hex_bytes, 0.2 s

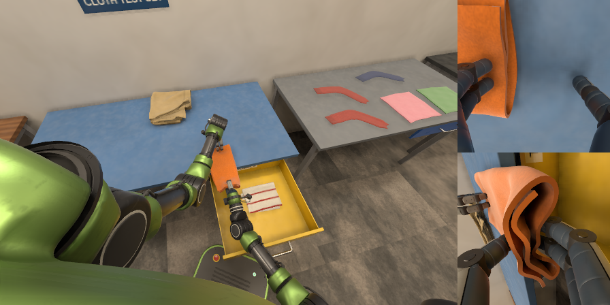R -1 825 370, -20 52 83, 12 85 -51, 2, tips 0 -17 145, 12 3 146, -12 1 146. L -66 809 640, 0 100 -1, -24 1 97, 91, tips 0 54 146, 12 -54 146, -12 -54 146. Base. Head 20 55. Camera 1633, 0 82 57, 100 0 0

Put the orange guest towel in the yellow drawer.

7FC82D7CE7BE8087F3FFF8008008008008008008008008007F57C37F57DB80E8214A080080080080080D80B800800800800800800800800
